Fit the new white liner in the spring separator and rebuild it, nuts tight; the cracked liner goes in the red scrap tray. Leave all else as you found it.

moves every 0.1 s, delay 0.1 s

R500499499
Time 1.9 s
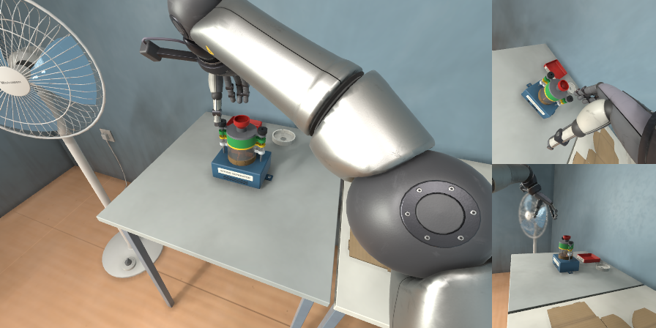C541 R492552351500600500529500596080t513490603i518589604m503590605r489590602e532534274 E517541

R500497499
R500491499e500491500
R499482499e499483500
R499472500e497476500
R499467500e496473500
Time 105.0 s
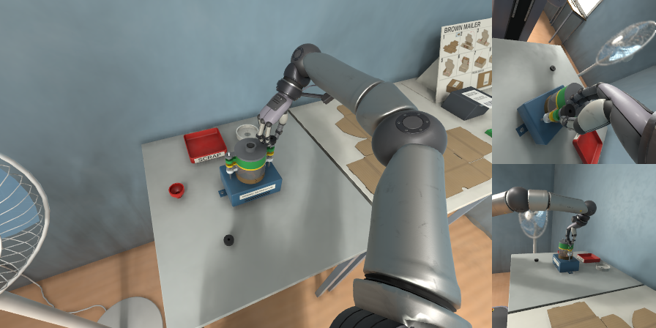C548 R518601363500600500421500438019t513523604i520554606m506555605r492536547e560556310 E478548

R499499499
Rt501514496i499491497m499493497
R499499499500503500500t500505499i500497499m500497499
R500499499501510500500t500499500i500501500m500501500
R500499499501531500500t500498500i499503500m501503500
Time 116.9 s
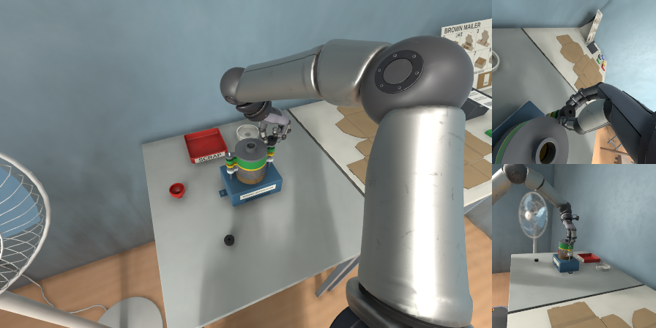C548 R519601363500600500589500545020t513522605i520554605m505555605r492534550e543529301 E478548

R500499499500426500500r500501498e566504478
R500499499500430500500
R500499499501437500500
R500499499501444500500t499521493r500501499e552526487
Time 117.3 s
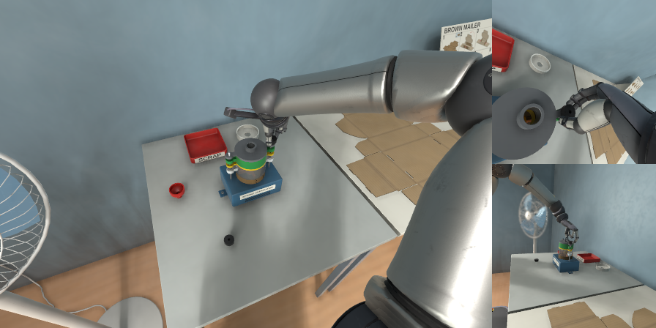C548 R518601363500600499530501595020t514522605i519555605m506555605r492534548e562528294 E478548

R500499499501449500500
R500499499501451500500
R500499499501452500500
R500499500500452500500e527537501
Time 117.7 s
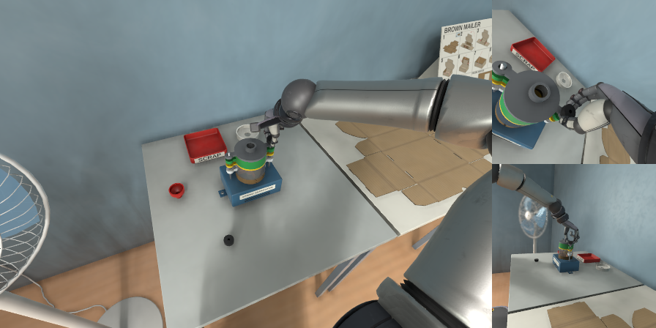C548 R518601362500600500473500596020t513523604i519555605m506556605r492535547e576536290 E478548

R500499500500452500500
R501499500500452501500
R500499500501451501500
R500499500501451500500
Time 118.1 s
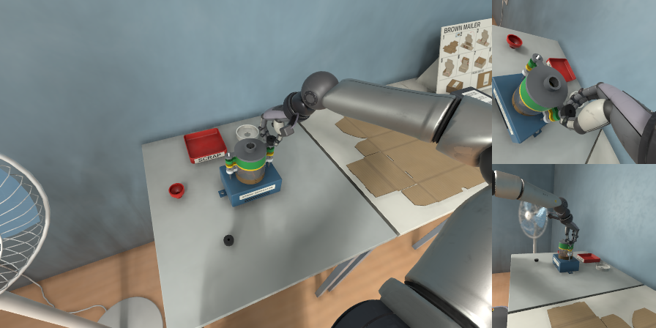C548 R518601362501600499428501569020t513523604i519555605m506556605r492535547e583547291 E478548

R500499500501451500500
R500499500500447500500
R500499500500439500500
R500499500500432500500
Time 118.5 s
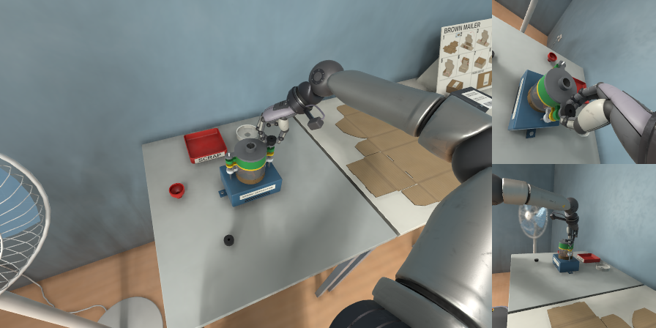C548 R518601363501600500402501521020t513524604i520556605m506556605r492535547e581552297 E478548

R499499500500428501500t500518494i499489497m499489496r500501500
R498499499500439501500
R498499499499460501500
hold
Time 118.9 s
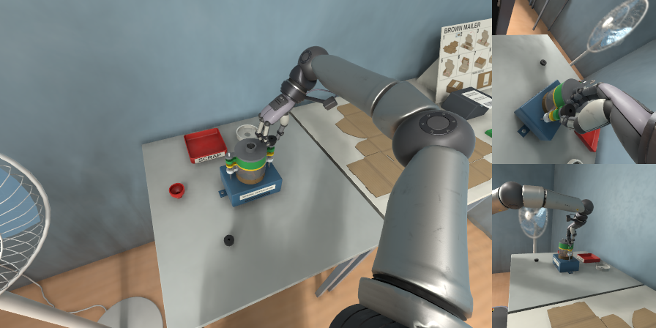C548 R518601363500600500413500451019t513524604i520556606m505556605r492536547e566554307 E478548

hold
hold
hold
R499499499501503499500t500515496i499493498m500493498
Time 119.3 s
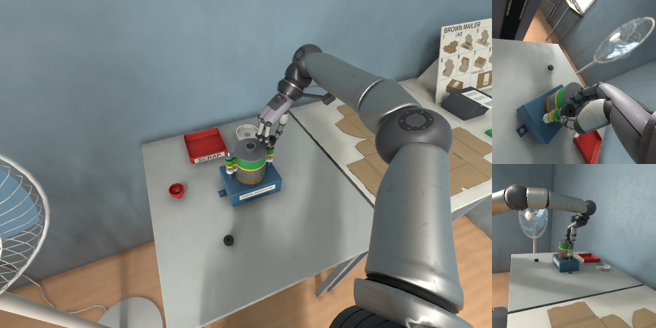C548 R518601362500600500418499442019t513523604i520555605m505556605r492536547e560555310 E478548

R499499499501510499500t500505499i500498499m500498499
R500499499501530499500t500499500i500501500m500501500e531499485
R500499499500552500500t500498500i500503500m500502500
R500499499500566501500t500497500i500503500m500503500
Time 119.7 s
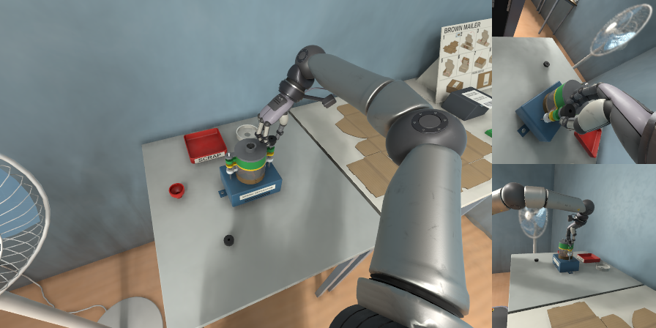C548 R518601363501600500410501457022t512522605i521556605m505557606r492536547e564554308 E478548

R500498499501570501500t501496500i500504500m500504500
R499498498501565502500t500495500i499505500m500505500r500499504
R497498498501560502500r500498505e528493472
R497499499501555502500t500498500i499502500m500501500r500498506
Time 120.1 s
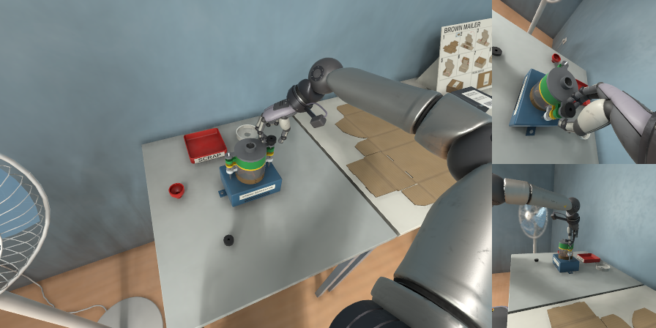C548 R519601363502600500405502530032t513518605i520562606m505562606r492535549e579552297 E478548

R497499499500553502500i500499500r500499504
R498498499500552502500i500499500r500500503
R499498499501552501500r500500502e487464490
R499498499501553501500
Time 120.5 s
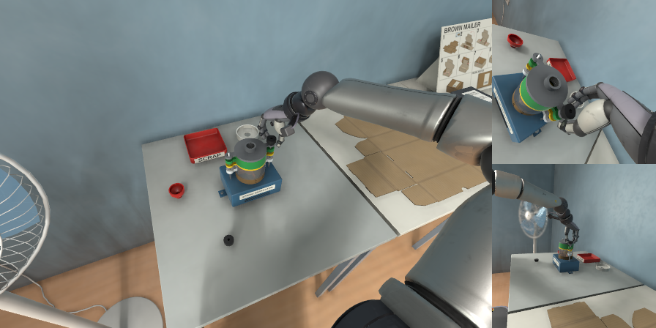C548 R518601362501600499438501578033t513516605i520562606m505562606r492534554e583547291 E478548

R500499500501553501500
R500499500501553501500e462463502
R500499500501554501500
R500499501501560500500
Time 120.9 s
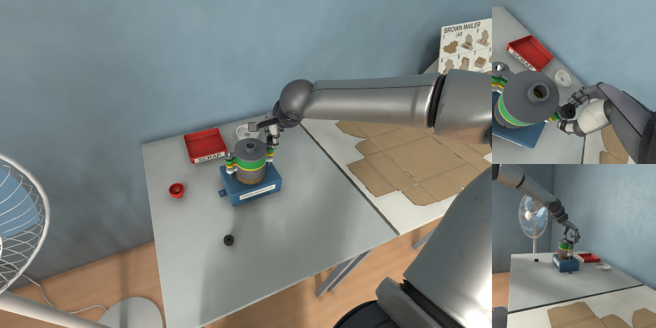C548 R518601362500600499491501600033t513516605i520562606m505562606r492534555e574534290 E478548

R499499501501567500500e439478516
R498499500501574500500
R498499499501577500500
R498499499501578500500e437509524
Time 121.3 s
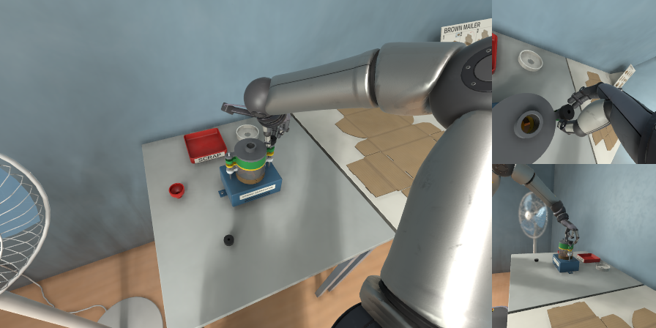C548 R519601363500600500561500579033t513516605i520562606m505562606r492534555e556526294 E478548

R498499498501578500500
R498499498500579500500e452530527
R498499498500575500500
R497499498500554500500
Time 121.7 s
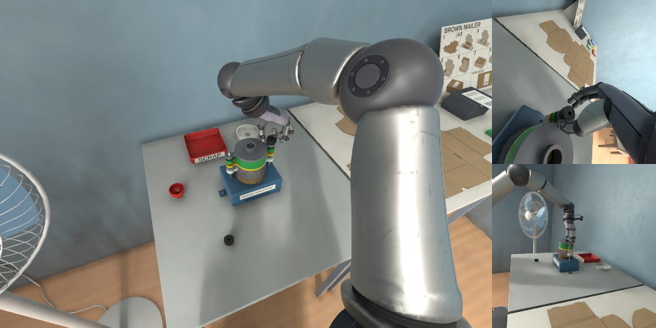C548 R519601363500600500600500504033t513516605i520562606m505562606r492534555e537530302 E478548

R498499498500530500500
hold
hold
hold
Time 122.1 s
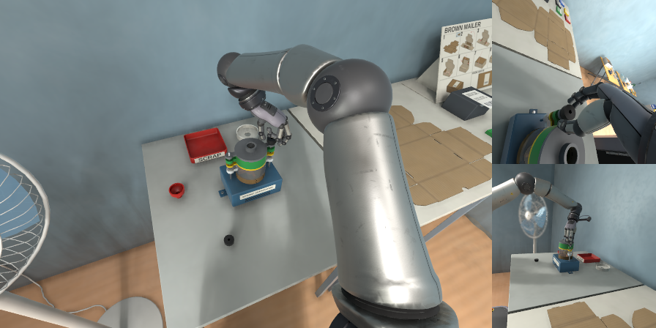C548 R518601362500600500595500468033t513516605i520562606m505562606r492534555e531536306 E478548

hold
Rt500505500i500494500m500494500
hold
Rt500505500i500494500m500494500
Rt500505500i500494500m500494500
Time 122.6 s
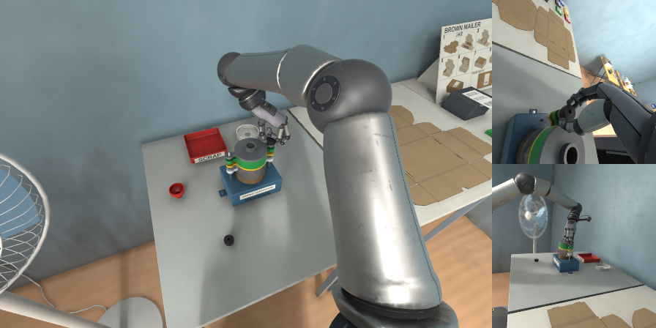C548 R518601362500600500595500468025t513520605i520557606m505557606r492534555e531537306 E478548

Rt500500499i500494500m500494500
Rt500504499i500497499m500497499
Rt501512497i499495498m500495497r500500498
Rt502521494i499492497m500493496
R498499499500488499500t502522493i498491497m500491496r500500497
